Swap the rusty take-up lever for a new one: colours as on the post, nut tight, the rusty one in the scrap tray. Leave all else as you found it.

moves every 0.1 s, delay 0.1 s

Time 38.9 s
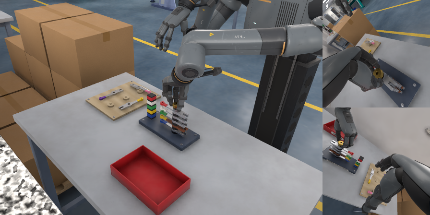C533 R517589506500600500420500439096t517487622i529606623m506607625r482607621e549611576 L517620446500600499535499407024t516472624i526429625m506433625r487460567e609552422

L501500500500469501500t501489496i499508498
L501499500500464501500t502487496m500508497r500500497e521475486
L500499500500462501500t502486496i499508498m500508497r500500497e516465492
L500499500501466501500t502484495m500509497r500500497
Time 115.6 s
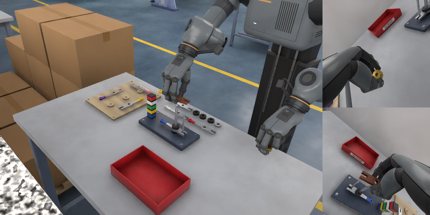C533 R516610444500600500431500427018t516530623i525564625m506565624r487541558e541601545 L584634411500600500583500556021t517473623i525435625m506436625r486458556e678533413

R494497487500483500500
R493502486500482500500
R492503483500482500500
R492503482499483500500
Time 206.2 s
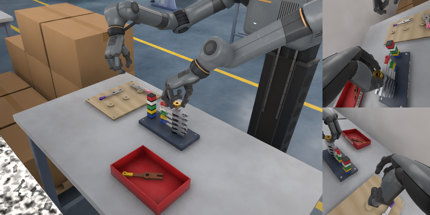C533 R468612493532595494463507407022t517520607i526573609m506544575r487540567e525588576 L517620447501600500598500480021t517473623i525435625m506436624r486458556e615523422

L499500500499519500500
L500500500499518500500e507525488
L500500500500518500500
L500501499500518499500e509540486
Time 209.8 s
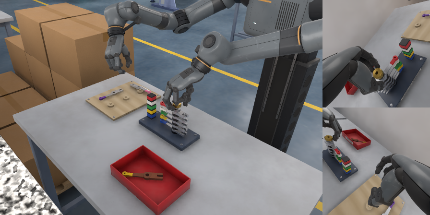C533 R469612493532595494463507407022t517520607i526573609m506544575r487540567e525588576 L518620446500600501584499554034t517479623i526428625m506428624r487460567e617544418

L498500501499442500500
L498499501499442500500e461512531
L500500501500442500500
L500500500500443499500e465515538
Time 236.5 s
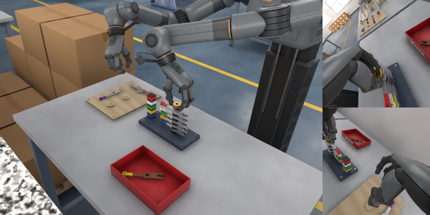C533 R468612493532595494463507407022t517520607i526573609m506544575r487540567e525587576 L517620447499600500423500564025t517473623i526431625m506433625r487460567e585553454

L500500499500539500500t501485496i499510498m500510496r500500497e513485467
L500499499500551500500t501485495m500510496r500500497
L500499500499556500500t501484496i499509498m500511497r500500497e524478460
L500499500499557500500t501484495m500510497r500500497
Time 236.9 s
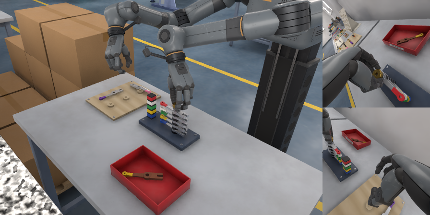C533 R469612493532595494463507407022t517520607i526573609m506544575r487540567e525587576 L517620447499600500471500596021t517472623i525433624m506435624r487460564e591548442

L500499500500557499500r500500497e532479464
L501500500500557499500t502483495r500500497
L501500500500557500500e536483470
L501500500500557500500r500499497
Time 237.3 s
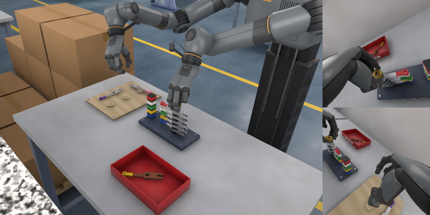C533 R468612493532595494463507407022t517520607i526573609m506544575r487540567e525588576 L517620447500600499554500584021t517472623i525434625m506435625r487460560e604539427

L501500499500556500500
L501499499500554500500e527489485
L500499499500546500500r500499499
L500499500501536500500
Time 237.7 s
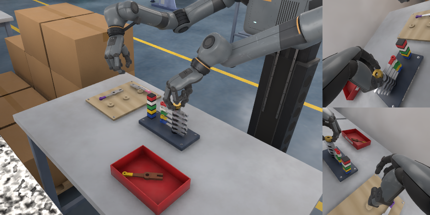C533 R468612493532595494463507407022t517520607i526573609m506544575r487540567e525587576 L518620447500600499598500519021t517472623i525433625m506435625r487459557e617534418

L500499500501531500500e495477508
L499499500501528500500
L499498499500523501500e486478515
L499498499499519501500e497500502
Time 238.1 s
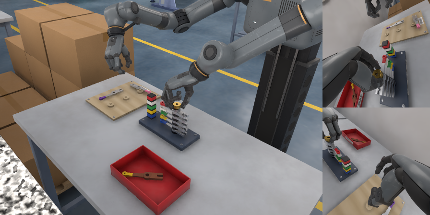C533 R468612493532595494463507407022t517520607i526573609m506544575r487540567e525587576 L518621446500600500596500470021t518472623i525433625m506435625r487458557e614523423

L499499500499517500500
L499499499500517500500e508534486
L499499499500518500500e509539487
L500499499499519499500e505537492
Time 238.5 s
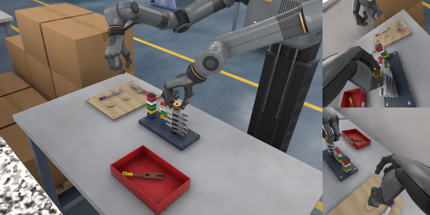C533 R469612493532595494463507407022t517520607i526573609m506544575r487540567e525587576 L518621447499600500586501449021t518472623i525434625m506435625r487458557e616530419

Re500500500 L499500499498527499500e500546498
L499500499499537499500e491554506
L500500498500545499500t500483495r500499500
L500501498500552499500
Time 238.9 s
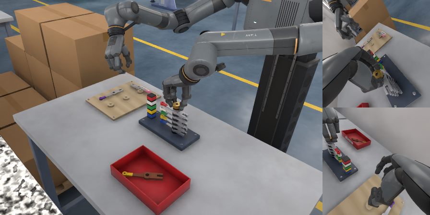C533 R469612493532595494463507407022t517520607i526573609m506544575r487540567e525588576 L517620447500600500547500412021t518472623i525433625m506436625r487458557e612553421

L500501499499552499500
L500500500499542499500
L500500500499528499500
L501500500499514499500
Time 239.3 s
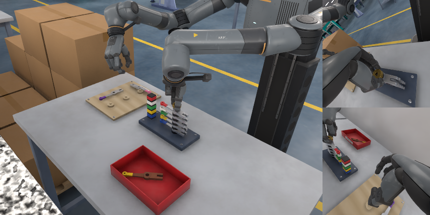C533 R468612493532595494463507407022t517520607i526573609m506544575r487540567e525588576 L517620447499600500491500400021t518472623i525433625m506436625r486457557e598556434

hold
hold
L500501499499499500500t500486496i500507498m500508497
L500501499500498500500t500494499i500503500m500503499e500497500
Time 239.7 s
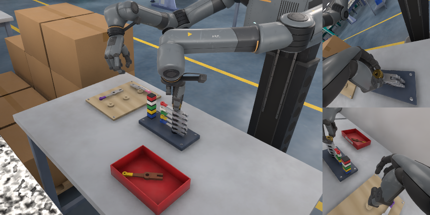C533 R468612493532595494463507407022t517520607i526573609m506544575r487540567e525588576 L517620447500600500484500401021t517472623i525434625m506435625r486457557e594556439

L501501499500498500500t500501500i500499500m500499500
L500501499500496500500t500501500i500499500m500499500
L500501499500487500500t500501500i500498500m500499500
L501500499500475500500t500502500i500498500m500498500
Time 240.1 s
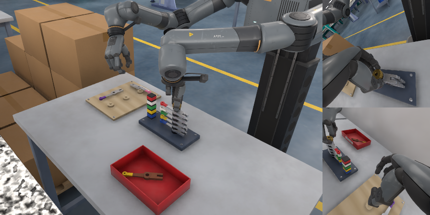C533 R468612493532595494463507407022t517520607i526573609m506544575r487540567e525587576 L517620447500600500494500400025t517474623i525431625m506434625r486457557e597555435

L502500499500461500500t500504500i500496500m500495500
L501500499500450500500t500505500i500496499m500493499r500501504e549491459
L501499500501449501500t500503500m500496499r500503506
L501498501501453502500i500499500r500502507e532470477
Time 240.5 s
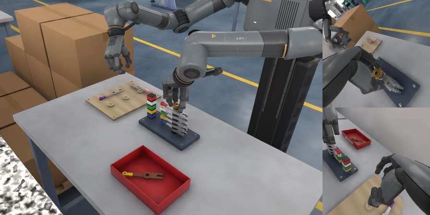C533 R469612493532595494463507407022t517520607i526573609m506544575r487540567e525587576 L517621446501600499549498413034t517478623i526428624m506428625r487458559e610554422

L500498502501459502500i500501500r500501505e516454489
L500499502501468501500r500500504e503450500
L500499501501474501500i500501500
L500499500501477501500e497467507
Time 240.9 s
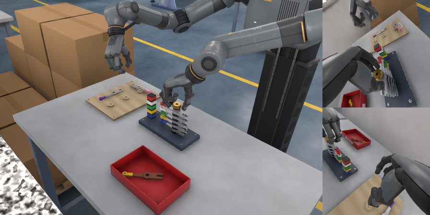C533 R468612493532595494463507407022t517520607i526573609m506544575r487540567e525588576 L518621447500600499590499455035t517479623i526428624m506427624r487460566e618534418

L501499500501477500500
L502500501501474499500
L501501501500469500500
L500500500500464501500
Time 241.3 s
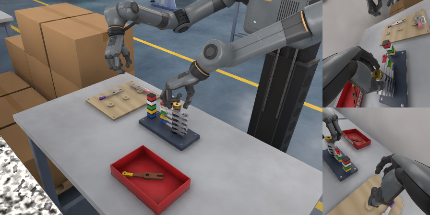C533 R468612493532595494463507407022t517520607i526573609m506544575r487540567e525587576 L518621447501600500599499487034t517479623i526428624m506427624r487460566e618530418

L499500500500459501500e497518499
L499500501500451501500
L498499502500445501500e474512514
L498499502500443501500
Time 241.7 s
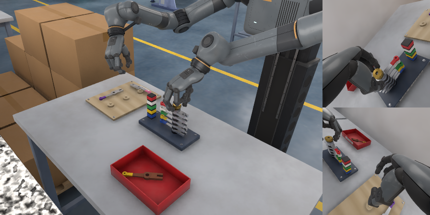C533 R469612493532595494463507407022t517520607i526573609m506544575r487540567e525587576 L518621447500600500586500551034t517479623i526428624m506427624r487460566e617538418

L499500501500443500500e462511528
L500501501500443499500
L499500501500443500500
L499501501500442500500e467518539
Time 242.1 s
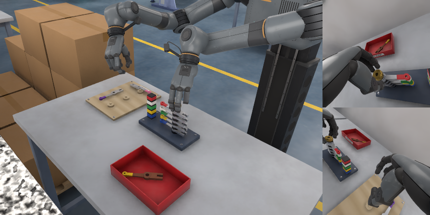C533 R468612493532595494463507407022t517520607i526573609m506544575r487540567e525588576 L517620447499600500518500598034t517479623i526428624m506427624r487460566e602544428

L500500501501442499500
L500500501501442499500e471512547
L501501501501448500500e474507545
L500499501500460500500
